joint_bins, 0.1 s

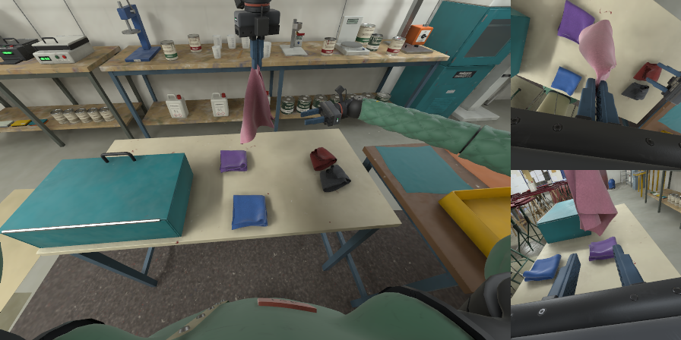R joints 69 64 -79 97 -17 58 -93, 761 -270 222, -3 99 -16, 100 3 0, 47. L joints 119 21 -102 95 116 -86 85, 731 -65 437, 0 0 -100, 25 -97 0, 4. Torso joints 686. Base. Head -5 48. Camera 136 -10 626, 66 -6 -75, -9 -100 0

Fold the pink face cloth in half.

126 127 129 127 131 129 126 109 129 128 127 128 129 129 138 0 128 128 128 128 128 128
